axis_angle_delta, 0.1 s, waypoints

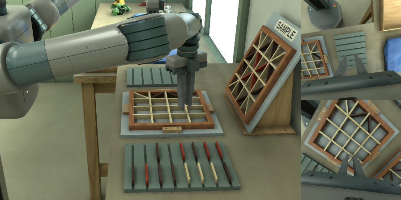R 619 -19 59, 1 0 -100, 87 50 1, 18. L 530 371 156, 0 0 -100, 0 100 0, 30. Camera 455 -1127 602, 4 90 -43, 100 -4 0

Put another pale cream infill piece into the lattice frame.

right position: 1.1 -9.4 0.0; rotation: -0.05 0.10 -0.99 4.5
left position: 0.0 0.1 0.0; rotation: 0.03 0.99 0.15 0.9
